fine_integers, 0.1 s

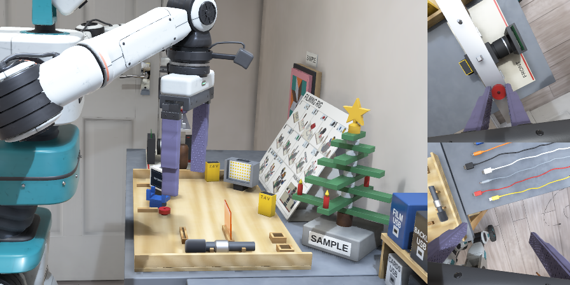R 329 -389 252, 0 0 -100, -42 -91 0, 128. L 423 628 169, 0 0 -100, -93 37 0, 27. Base. Camera 219 -1315 535, 16 96 -24, 99 -15 5
32943,-38895,25238,30668,-6786,-7,12800,42342,62811,16943,17573,-25998,-2,2698,0,0,0

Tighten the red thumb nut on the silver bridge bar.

32954,-38898,25254,30668,-6785,-7,12800,42337,62819,16843,11391,-29253,118,1697,1,-6,0
